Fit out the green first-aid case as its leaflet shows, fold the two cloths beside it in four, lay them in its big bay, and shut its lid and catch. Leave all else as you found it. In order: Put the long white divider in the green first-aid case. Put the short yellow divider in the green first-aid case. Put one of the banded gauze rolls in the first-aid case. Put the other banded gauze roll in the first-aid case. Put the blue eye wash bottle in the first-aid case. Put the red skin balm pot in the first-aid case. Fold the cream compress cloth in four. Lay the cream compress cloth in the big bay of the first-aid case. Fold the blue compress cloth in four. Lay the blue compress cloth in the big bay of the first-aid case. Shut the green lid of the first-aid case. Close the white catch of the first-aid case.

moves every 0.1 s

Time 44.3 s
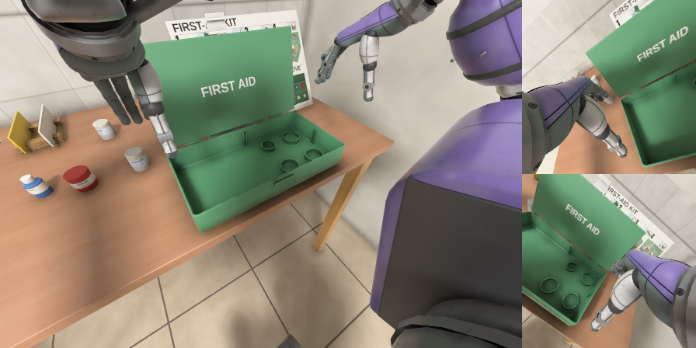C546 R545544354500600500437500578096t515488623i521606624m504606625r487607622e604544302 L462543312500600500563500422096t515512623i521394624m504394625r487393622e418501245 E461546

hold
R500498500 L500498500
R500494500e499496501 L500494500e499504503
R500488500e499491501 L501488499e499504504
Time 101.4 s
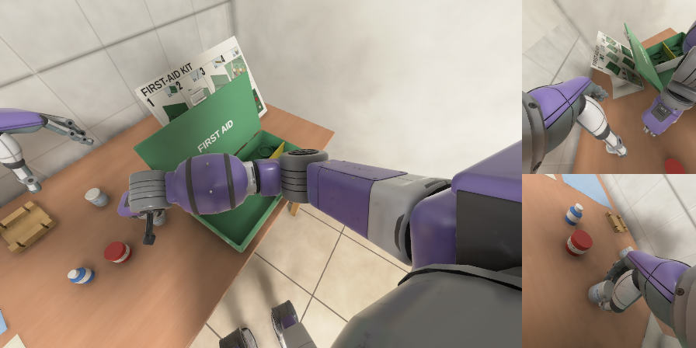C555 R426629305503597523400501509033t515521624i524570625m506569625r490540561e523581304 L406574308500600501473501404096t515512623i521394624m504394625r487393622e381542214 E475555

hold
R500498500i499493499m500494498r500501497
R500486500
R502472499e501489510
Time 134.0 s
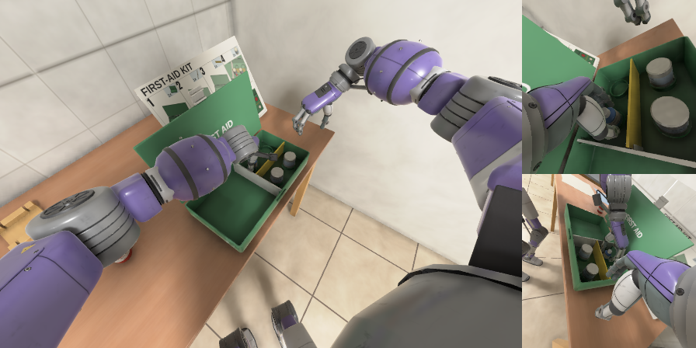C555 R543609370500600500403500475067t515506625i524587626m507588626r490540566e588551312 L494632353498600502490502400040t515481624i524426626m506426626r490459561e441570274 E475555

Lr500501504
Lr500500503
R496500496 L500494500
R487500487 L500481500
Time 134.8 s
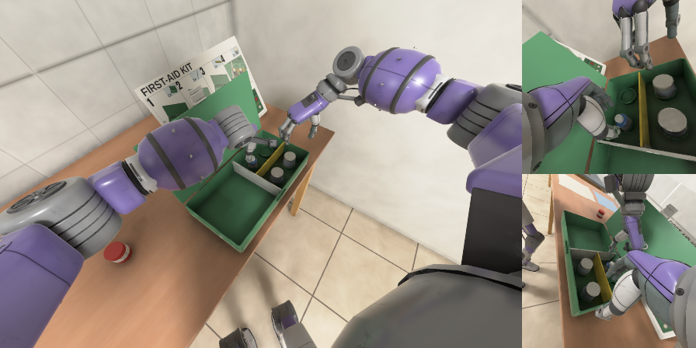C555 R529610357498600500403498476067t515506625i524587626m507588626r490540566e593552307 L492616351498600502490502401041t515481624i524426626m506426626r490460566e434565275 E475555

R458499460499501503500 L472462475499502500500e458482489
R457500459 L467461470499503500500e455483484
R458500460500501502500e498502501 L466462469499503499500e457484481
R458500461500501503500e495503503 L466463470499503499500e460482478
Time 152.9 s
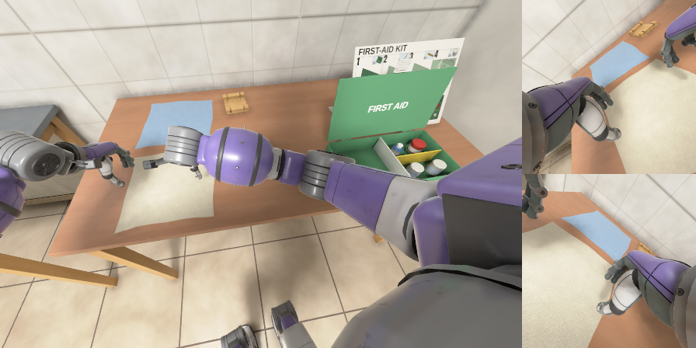C555 R452624341499600500479500598050t515514624i524579626m506580625r490540567e533584305 L405615329500600500512500401050t515486624i524421625m506421626r490460566e390560233 E475555

R493529500500505499500e487504493 L490539512500495500500
R498528500 L495533507
R500519500 L498530503
R500508500 L499528501501500501500
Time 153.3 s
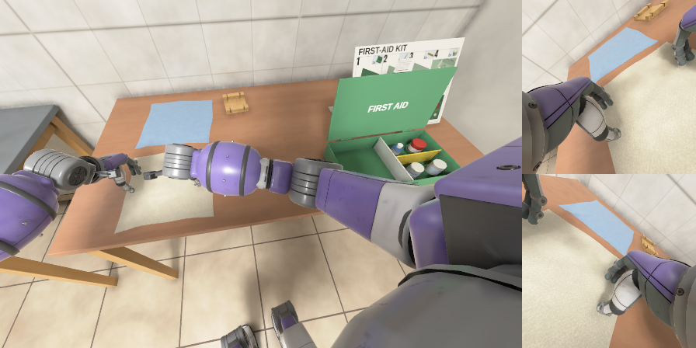C555 R450634341500600500484500599050t515514624i524579626m506580625r490540567e529585302 L401630333500600499516499401050t515486624i524421625m506421626r490460566e395566236 E475555

L500517500
L500506500
hold
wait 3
L500500500
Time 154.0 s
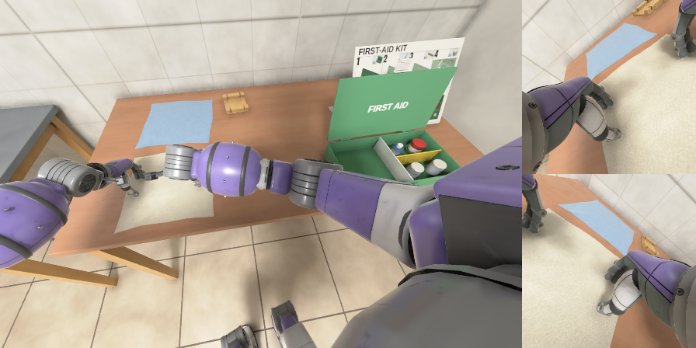C555 R450634341500600500484500599050t515514624i524579626m506580625r490540567e529585302 L401635333500600500516500401050t515486624i524421625m506421626r490460566e396568237 E475555

R500502500 L500502501
R500504501 L500503501
R500505501499500500500 L500504501
R500504500 L500504500
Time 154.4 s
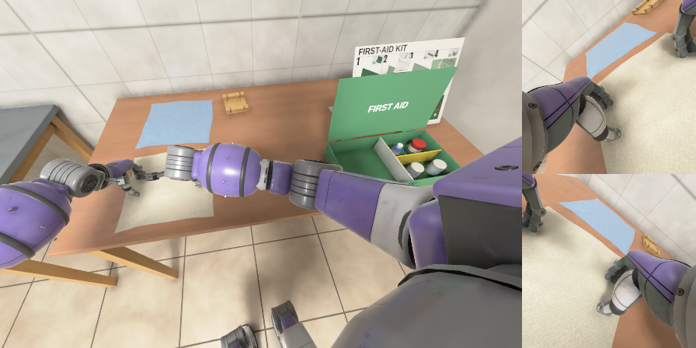C555 R450636341500600500484500599050t515514624i524579626m506579625r490540567e529586302 L401636333500600500516500401050t515486624i524421625m506421625r490460566e396568237 E475555

R500504499 L500505500
R500506499 L500506500
Ri499500500
Lm500499500
hold
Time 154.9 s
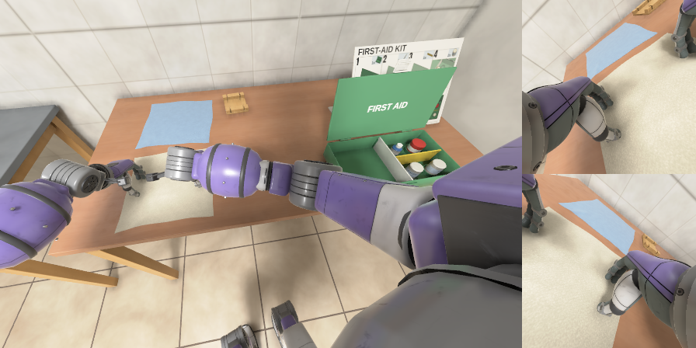C555 R449636342499600500484500599050t515514624i523580626m506579625r490540567e528586302 L401636334500600501516501401050t515486624i524421625m506421625r490460566e397569238 E475555

hold
R501505500 L500505499i500499500
Rt501502500i500498499m500498500 Lt500497500i500502500m500501500
Rt500505500i500495500m500495500 Lt500495500i500505500m500504500
R500504500
Ri500496500m500496500 L500504499i500505500m500505500
Rt500504500i500495500m500496500 L500504499499500500500t500495500i500505500m500505500
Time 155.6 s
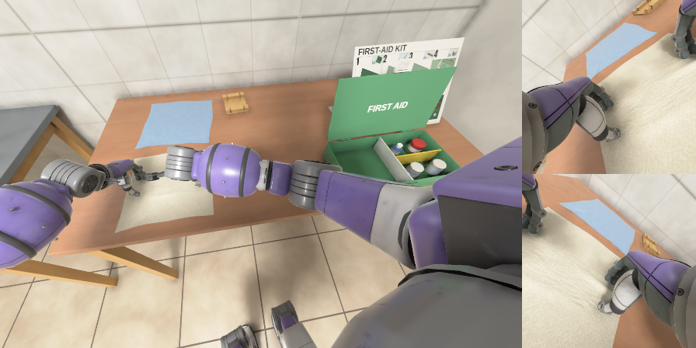C555 R449636342499600500484500599043t515518624i523576625m506575625r490540567e528586302 L401636334500600500516500401045t514484624i524424625m506425625r490460566e396569238 E475555

R501505500t500504500m500496500 L500505500i500505500
Ri500496500m500496500 Lt500495500i500505500m500504500
Rt501505500i500495500m500496500 L500505499i500505500m500504500
Rm500496500 Lt501495500i500505500m500504500
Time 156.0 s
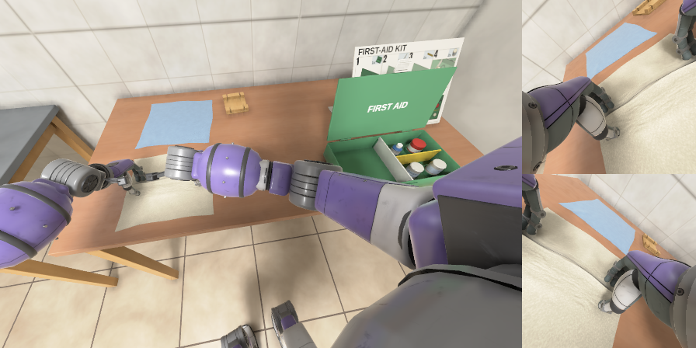C555 R449636342499600500484500599037t514519624i523572625m506571625r490540567e528586302 L401636334500600500516500401038t514482625i524429625m506430625r490460566e397569238 E475555

Rt501505500i500495500m500496500 Lt501494500i500505500m500504500
Rt500505500i500495500m500496500 Li500505500m500504500
Rt500505500m500496500 Lt501494500i500505500m500504500
Rt500506500i500495500m500496500 Lt500493500i500505500m500504500
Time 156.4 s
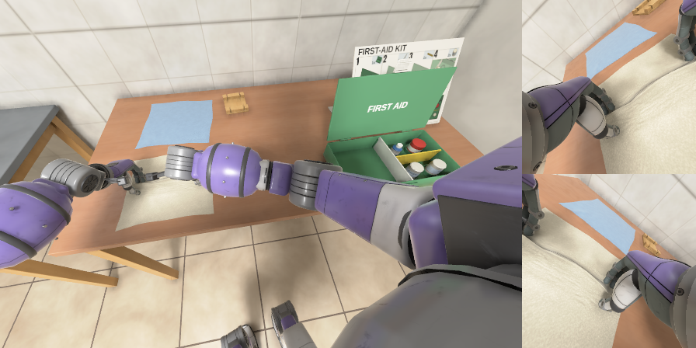C555 R449636342499600499484500599029t515522625i523567625m506566625r490540567e528586302 L401636334500600500516500401030t515480625i524434625m506435625r490460566e396569238 E475555

Rt500506500i500495500m500496500 Li500505500m500504500
Rt500507499i500495500m500496500 Lt500492499i500506500m500504500
Rt501507499i500495500m500496500 Lt500492499i500506500m500504500
Rt501507499i500495500m500496500 Lt501492499i499506500m500504500
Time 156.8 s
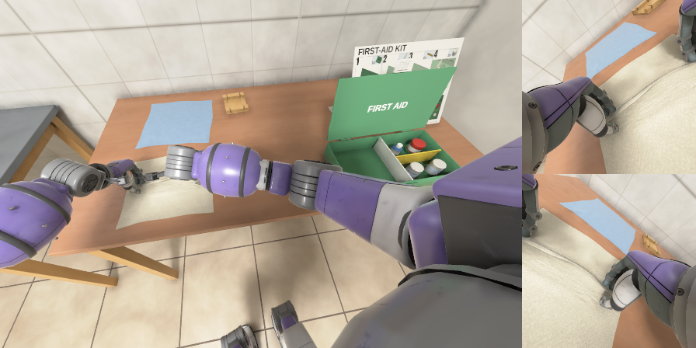C555 R449636342499600499484501599019t515527624i523561625m506561625r490540567e528586302 L401636334500600500516500401018t515473624i524440626m506440625r490460566e397569238 E475555

R501504500i500495500m500496500 Lt500495500i499506500m500504500
R501505499t500504500i500495500m500496500 L500505498t500496500i500506500m500504500
Ri500495500m500496500 Lt500496500i500506500m500505500
Rt500503500i500495500m500496500 Lt500495500i500506499m500505500
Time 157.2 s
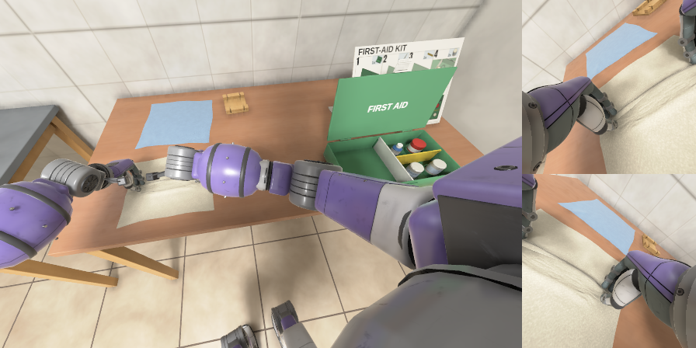C555 R449636342499600500484500599010t515532624i524556625m506557625r490540567e528586302 L401636334500600501516501401009t515469624i524446626m506444625r490460566e397569238 E475555

Rt500504500i500495500m500496500 Lt500495500i500506499m500505500
Rt500504500i500495500m500495500 L500506499t500494500i500505499m500505500
R500506499t500504500i500495499m500495500 Lt500494500m500505500
Rt500505500i500496499m500495500 L499506499t500493499m500504500
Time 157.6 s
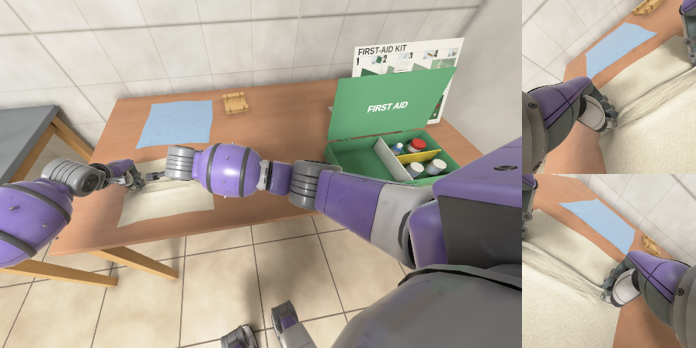C555 R449636342499600500484500599000t515535624i524550626m506551625r490540567e528586302 L401636334500600500516500401000t515466625i524452625m506451626r490460566e397569238 E475555

Rt500505500i500497499m500496500 L499506499t500491499
R501506500t501506498i499497499m500498499r500500499 Lt500493498i499502499m500502499
Rt501514496i498493498m499494497r500500497 L499505500t501487496i498505498m499505497r500500498
R501506500t502520493i497490496m499491495 Lt502480493i497508497m499508496r500500497
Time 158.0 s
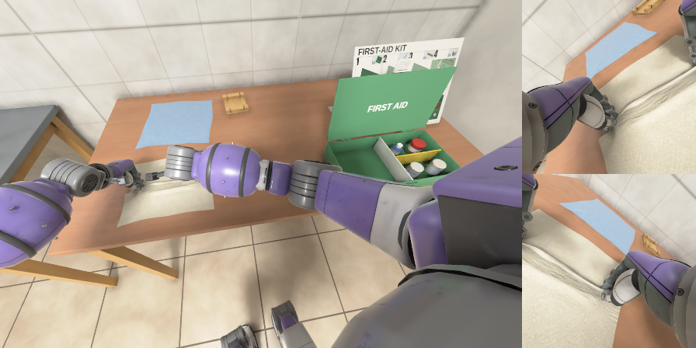C555 R449636342499600500484500599000t515536625i524548625m506549625r490540565e528586302 L401636334500600500516500401000t515461624i523454624m506454624r490459565e396569238 E475555

R501505500r500500497 Lt502480493i497508497m499508496
Rr500500497 Lr500500497
Rt502520493r500500497 Lr500500497
Rr500500497
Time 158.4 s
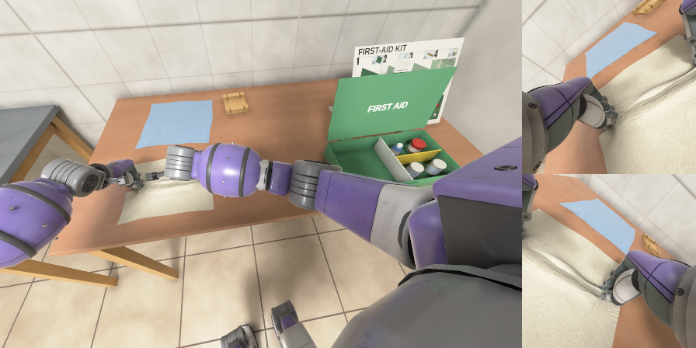C555 R449636342499600499484500599000t515536625i525546624m508548625r490540561e528586302 L401636334500600500516500401000t516459624i524453625m507456624r490459561e397569238 E475555

Rr500500497 Lt501483493r500500497
hold
Rr500501497 Lr500499497
L500501500r500499497
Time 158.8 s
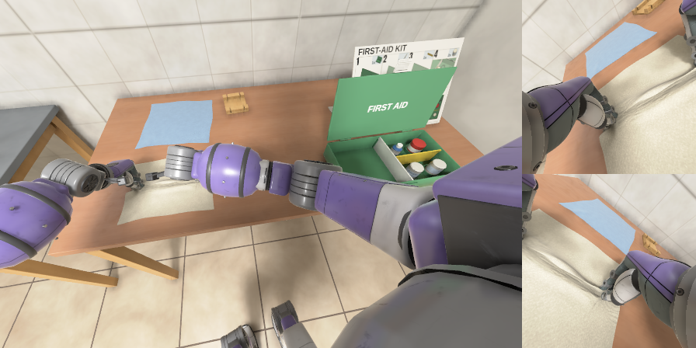C555 R449636342499600499484500599000t515536625i525546624m508548625r490541558e528586302 L401636334500600500516500401000t516459624i524453625m507456624r490459558e397569238 E475555

L500498501
Rr500501499 Lt500492496i499500499m500498499r500500501
Lt499511500i501485502m501482502r500501505
Rr500501499 L500500500t499526501i502473501m501466503r500501508
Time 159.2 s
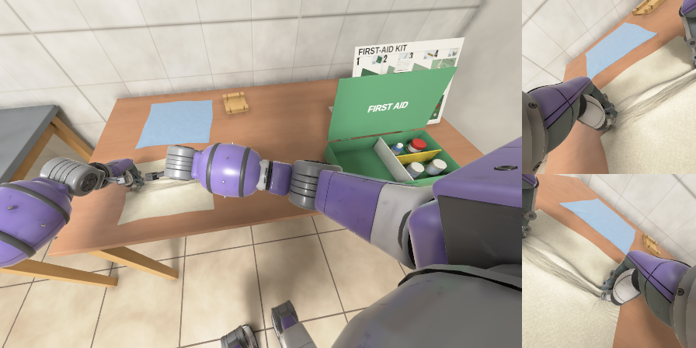C555 R449636341499600499484501599000t515536625i525546624m508548625r490542557e528586302 L401635334500600500516500401000t516461623i524446626m507447624r490459560e396568238 E475555

Rr500501499 Lt499528501i500473500m502471502r500501508
Lt500519500i499480499m499480499
Lr500500502
Lt500502500m498497500
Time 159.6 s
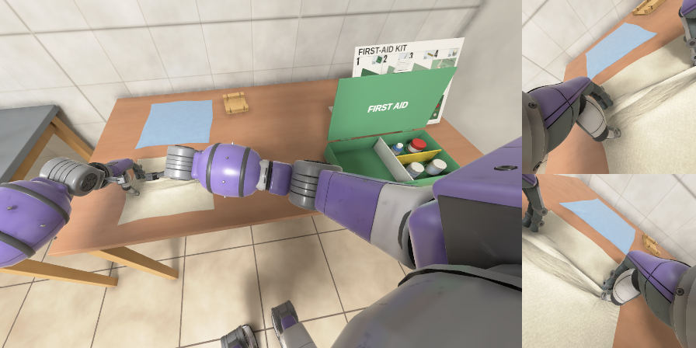C555 R449636341499600499484501599000t515536625i525546624m508548625r490543556e528586302 L401635334500600500516500401049t515485624i524421625m507421625r490460566e396568238 E475555

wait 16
L499501501
hold
hold
hold
L500501501
